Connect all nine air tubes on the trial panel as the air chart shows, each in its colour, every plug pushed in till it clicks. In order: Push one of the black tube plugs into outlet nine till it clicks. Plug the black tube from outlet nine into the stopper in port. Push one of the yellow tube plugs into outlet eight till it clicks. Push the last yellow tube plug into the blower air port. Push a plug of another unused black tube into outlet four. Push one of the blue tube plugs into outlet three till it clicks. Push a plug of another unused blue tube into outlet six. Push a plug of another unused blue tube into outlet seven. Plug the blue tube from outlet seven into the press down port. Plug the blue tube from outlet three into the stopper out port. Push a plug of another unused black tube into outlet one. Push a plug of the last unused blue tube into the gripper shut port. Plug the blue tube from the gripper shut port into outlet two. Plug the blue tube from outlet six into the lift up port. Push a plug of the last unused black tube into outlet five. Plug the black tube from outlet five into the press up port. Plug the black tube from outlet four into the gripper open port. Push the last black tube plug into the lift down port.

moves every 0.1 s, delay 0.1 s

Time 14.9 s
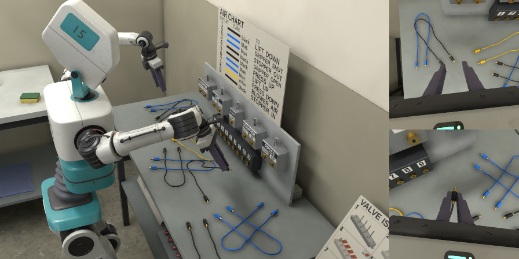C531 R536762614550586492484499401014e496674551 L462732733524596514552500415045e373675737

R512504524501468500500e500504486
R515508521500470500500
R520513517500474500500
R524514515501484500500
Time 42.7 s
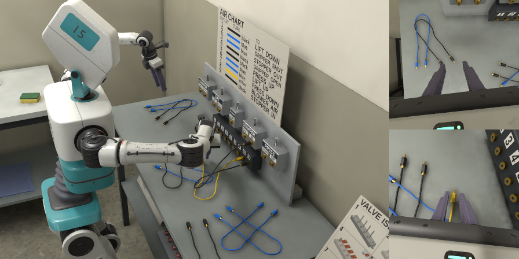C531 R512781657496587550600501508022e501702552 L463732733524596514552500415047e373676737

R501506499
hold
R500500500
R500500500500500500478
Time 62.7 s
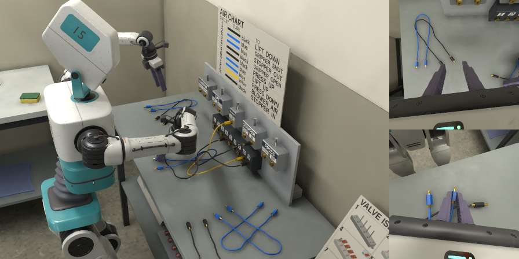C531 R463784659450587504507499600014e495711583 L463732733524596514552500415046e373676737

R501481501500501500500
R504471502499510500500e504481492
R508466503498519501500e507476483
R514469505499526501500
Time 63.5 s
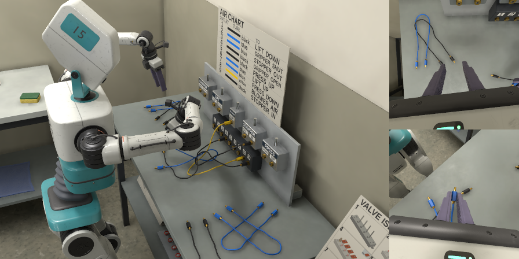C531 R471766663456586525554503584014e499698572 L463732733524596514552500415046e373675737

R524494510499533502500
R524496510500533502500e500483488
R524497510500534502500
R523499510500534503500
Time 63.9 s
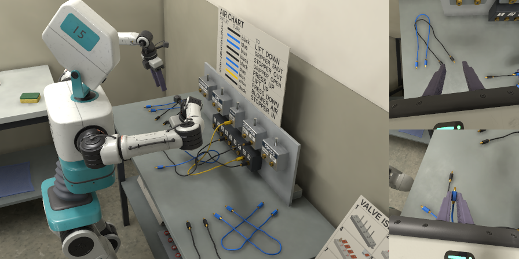C531 R482763668470586542588507548014e499692565 L463732733524596514552500415046e373675737

R523500509500534503500
R523500509500534502500
R523499509500534502500
R523500510500534503500 L500500500
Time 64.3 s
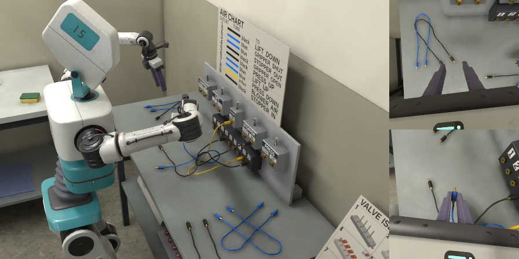C531 R492763672492585552599511498014e498683565 L463732733524596514552500415046e373675737

R524501510501534503500e485472525
R525501510502533502500
R526501510502533502500
R527502511501533502500
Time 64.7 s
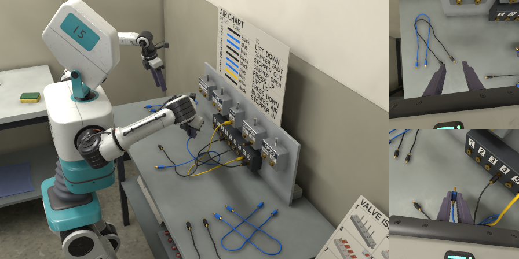C531 R502763677514585551586515451014e492672575 L463732733524596515552500415046e373675737

R528504511501533501500
R529507512502530500500e491510530
R529511512502526500500e497522526
R529514511502517501500
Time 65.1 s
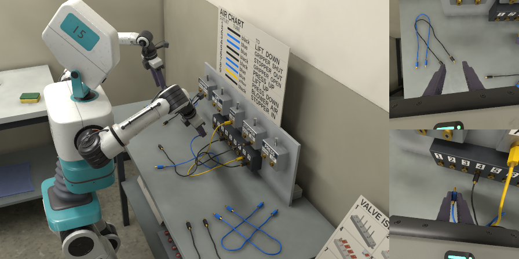C531 R514765682535584541553518417014e486672589 L463732733524596515552500415046e373675737

R527512511501508500500
R520507508e504522505
R513502505e505517500
hold
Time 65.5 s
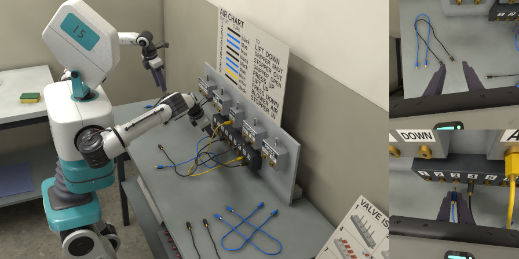C531 R525770687541584536539519410014e486683595 L463732733524596515552500415046e373675737

R502500500
hold
hold
R501501501500501500500
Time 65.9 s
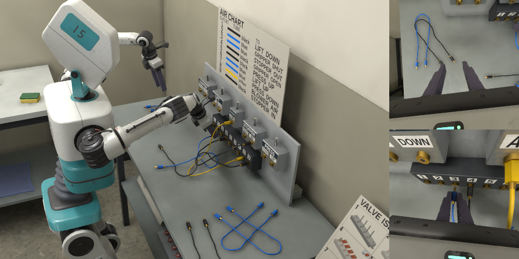C531 R527770687541584536539519410014e487685595 L463732733524596514552500415046e373675737

R502501501
R503501502
R505500502
R507500503
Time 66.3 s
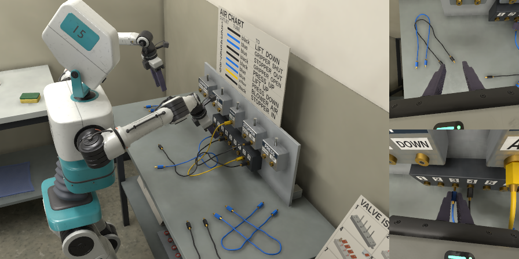C531 R528770688541584536539519410014e487686595 L463732733524596515552500415046e373675737

R508500503
R510500504
R510500504
R511500504
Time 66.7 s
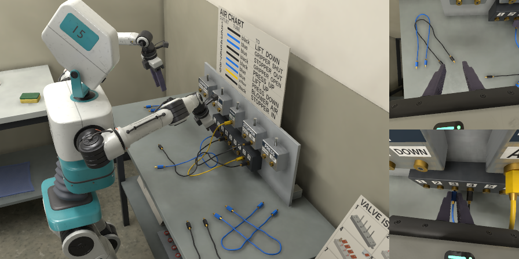C531 R530770689540585535538519410014e486688596 L462732733524596515552500415046e373675737

R511501505
hold
R507500503
R503500501
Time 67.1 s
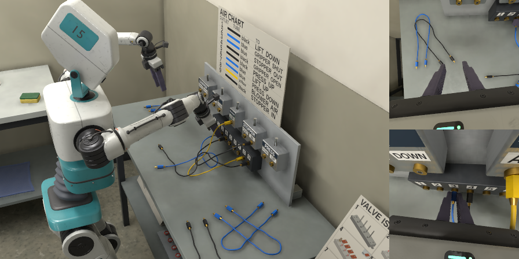C531 R531770689540585535538519410014e486689597 L462731733524596515552500415046e373675737

R499500500
R498500499
hold
hold
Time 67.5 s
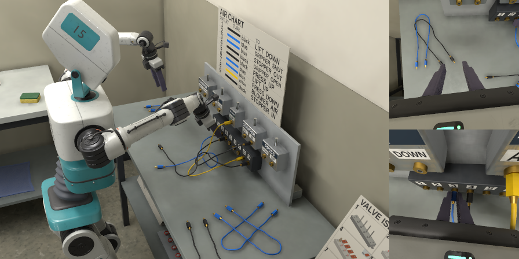C531 R531770689541584536539519410014e487688596 L463732733524596514552500415046e373675737

R500500500
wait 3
R499500500500500500511
hold
hold
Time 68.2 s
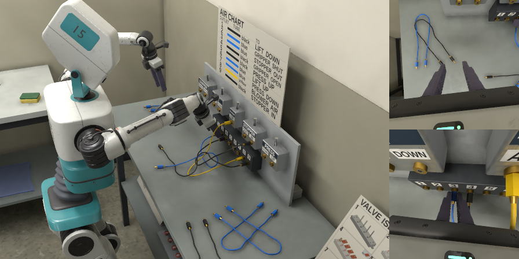C531 R531770689541584536539519410014e487688596 L463732733524596514552500415046e373675737

hold
hold
hold
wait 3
R496494497
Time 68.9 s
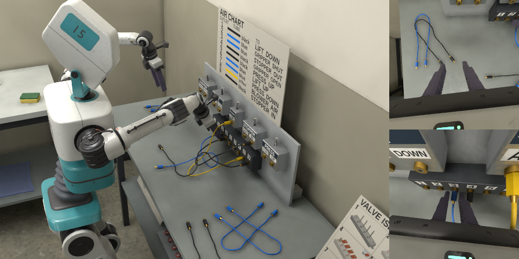C531 R531770689541584536539519410025e487688596 L463732733524596514552500415046e373675737

R492485493
R489468490500498500500
R487453489499495501500
R490445488498490500500
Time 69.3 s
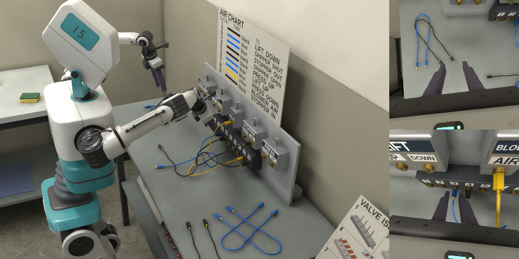C531 R527760686541584537541519411025e487681592 L463732733524596514552500415046e373675737

R495444487498486500500
R500454474498483500500
R504468459498481500500
R506481449498479499500
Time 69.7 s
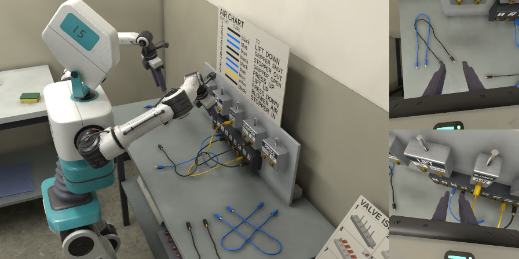C531 R525738677533584542559517421025e490671578 L463732733524596514552500415046e373675737

R506489446498478499503
R505495446498478499500
R505499446498478499505e502515445
R505501446498477499500e499517450
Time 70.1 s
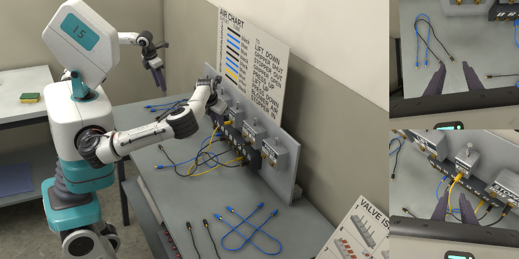C531 R528734654520585549582513444030e495673551 L463732733524596514552500415046e373675737

R505501446498476499503e497520455
R506502446498476498500e495520461
R506502447498476498503e494518468
R505501447499476499500e493514473
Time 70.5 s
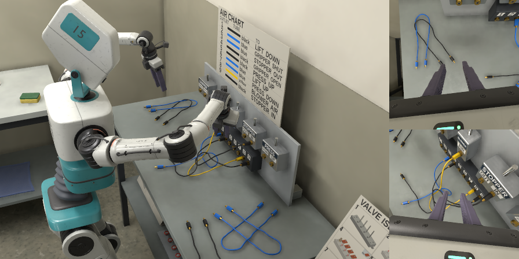C531 R531734630505585552597509475036e494681531 L463732733524596514552500415046e373675737

R505502447499477499503e493513477
R505503447499477498500
R505505447499477498503
R505510447499477498500
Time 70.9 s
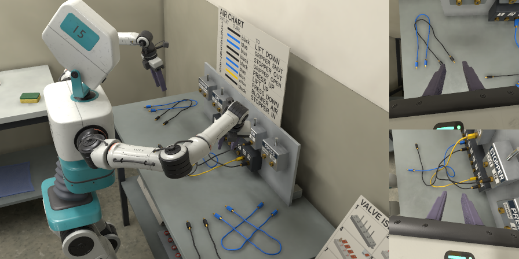C531 R534735607490586551599506510042e491687520 L463732733524596514552500415046e373675737

R505517448500478498500
R505527452500479498500
R505536458500480498504
R503546469500481498500
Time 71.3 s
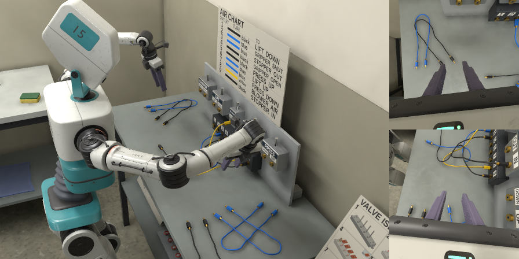C531 R537743586477586546591502542046e490692515 L463732733524596514552500415046e373675737

R502553480500483498500e507515508
R501552490499486499500
R501545497499490499500
R500533500500494499500
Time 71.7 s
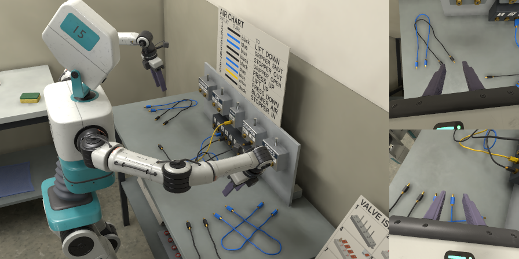C531 R538765578468586540578501562046e492700518 L463732733524596515552500415046e373675737

R500521499500497499500
R500510499
hold
hold
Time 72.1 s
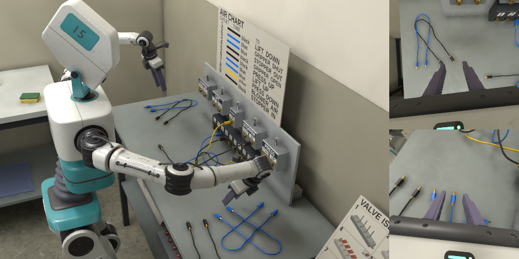C531 R538773578467586538576500565046e493704520 L463732733524596514552500415046e373675737

hold
hold
R501506500500500500476
R502513500
R502520500
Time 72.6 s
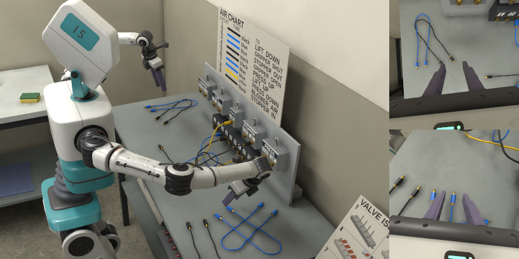C531 R538775578467586538576500565046e493704520 L463732733524596514552500415046e373675737

R501524500
R500520500
R500512500
R500506500
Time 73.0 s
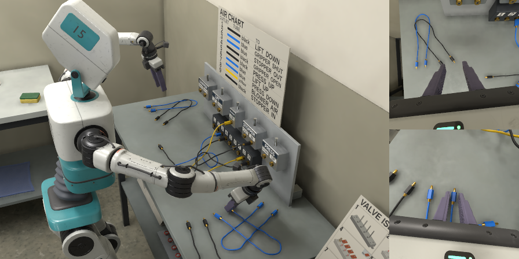C531 R538784578467586538576500565022e494708522 L463732733524596514552500415046e373675737

hold
hold
R500499500500500500478
hold
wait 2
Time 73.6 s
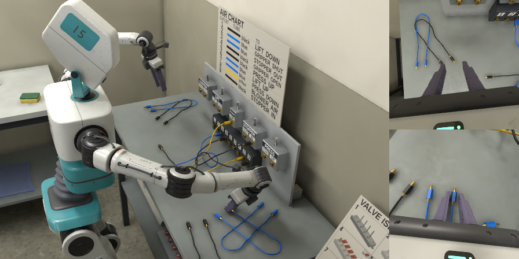C531 R538784578467586538576500565022e494709523 L463732733524596514552500415046e373675737

hold
hold
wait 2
R500491500
R500479500500501500500
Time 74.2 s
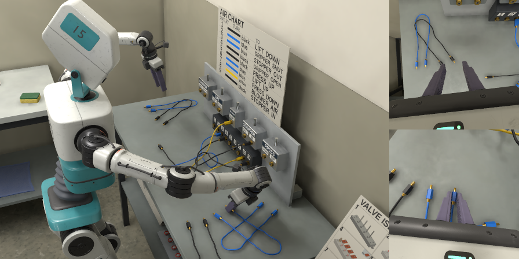C531 R538784578467586538576500565014e494709523 L463732733524596514552500415046e373675737

R500462500500506500500
R500449501500511500500e490477481 Le500500500
R499443503500516500500e488474479
R498443508501519501500
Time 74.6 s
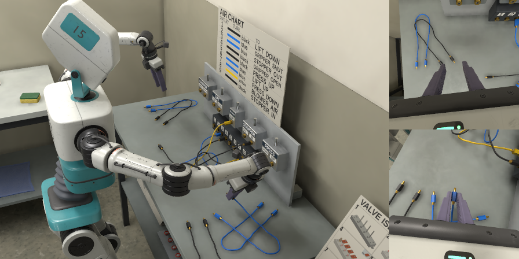C531 R539766578473587542583499556014e491702517 L463732733524596514552500415046e373675737

R498447516501521501500
R497452524501522501500
R495460533501523501500
R495468540501525500500
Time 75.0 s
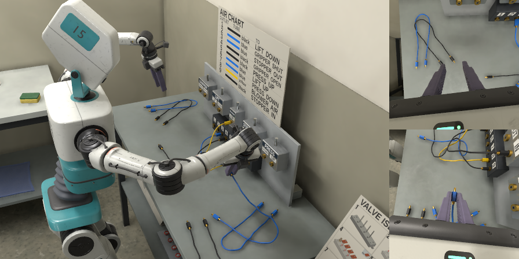C531 R537744587487586549597500526014e486694509 L463732733524596514552500415046e373675737

R494478545501525500500
R493485547502525501500
R493491549502526501500e506485513
R493496550501527500500e509481520
